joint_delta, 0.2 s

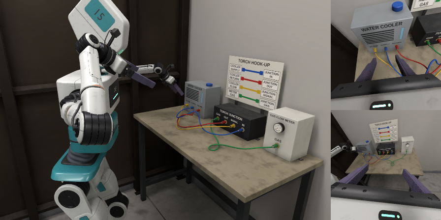R joints 98 61 -19 139 -67 89 66, 292 -130 1285, 62 61 -50, 55 -79 -29, 128. L joints 100 97 -93 103 64 -64 -139, 475 634 1019, 57 35 -75, 52 -85 -1, 71. Torso joints 357. Base. Camera 390 -1078 1470, -1 95 -33, 100 1 1

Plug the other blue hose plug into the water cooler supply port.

done
